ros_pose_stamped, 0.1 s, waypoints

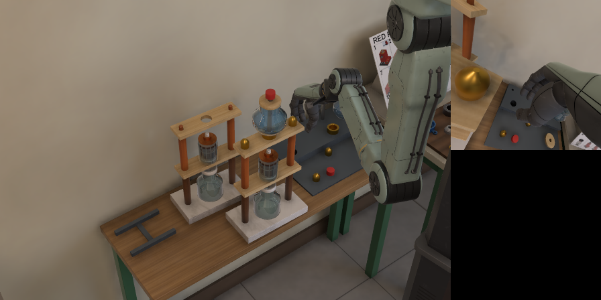R 482 -190 247, 4 3 -100, 95 -32 3, 31, tips 20 31 149, 31 81 150, 8 81 150, -14 48 80. Base. Camera -410 994 1509, 53 -51 -68, -71 -71 -2
pose: {position: {x: 0.4822, y: -0.1905, z: 0.2469}, orientation: {x: -0.812, y: -0.582, z: -0.025, w: 0.002}}
gripper: {position: 0.0308}
thumb: {thumb_x: 0.0195, thumb_y: 0.0313, thumb_z: 0.1486}
index: {index_x: 0.0306, index_y: 0.0811, index_z: 0.1497}
middle: {middle_x: 0.0083, middle_y: 0.0814, middle_z: 0.1500}
ring: {ring_x: -0.0136, ring_y: 0.0483, ring_z: 0.0799}
base: {forward: 0.0000, left: 0.0000, turn_left: 0.000}

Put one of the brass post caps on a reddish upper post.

pose: {position: {x: 0.4402, y: -0.2218, z: 0.1654}, orientation: {x: -0.827, y: -0.562, z: -0.022, w: -0.008}}
gripper: {position: 0.0311}
thumb: {thumb_x: 0.0195, thumb_y: 0.0311, thumb_z: 0.1490}
index: {index_x: 0.0307, index_y: 0.0814, index_z: 0.1498}
middle: {middle_x: 0.0083, middle_y: 0.0816, middle_z: 0.1504}
ring: {ring_x: -0.0139, ring_y: 0.0483, ring_z: 0.0803}
